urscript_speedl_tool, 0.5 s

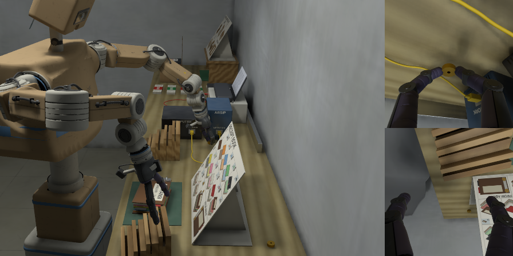R -72 658 1047, 34 94 -5, 14 0 99, 126, tips 0 -72 146, 0 72 147. L 102 819 1873, 30 94 16, -47 0 88, 18, tips 0 17 145, 0 -17 146. Base. Camera 859, 1 37 93, 100 -2 0

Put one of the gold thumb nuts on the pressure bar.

speedl(in_tool([0.000, 0.001, 0.000, 0.00, 0.00, 0.00]), a=5) # right
rq_move(1) # right
set_thumb([0.000, 0.000, 0.000]) # right
set_index([0.000, 0.000, 0.000]) # right
speedl(in_tool([0.123, -0.127, -0.140, 0.24, 0.10, 0.44]), a=5) # left
rq_move(249) # left
set_thumb([0.000, 0.000, 0.000]) # left
set_index([0.000, 0.000, 0.000]) # left
set_base([0.000, 0.000, 0.000])
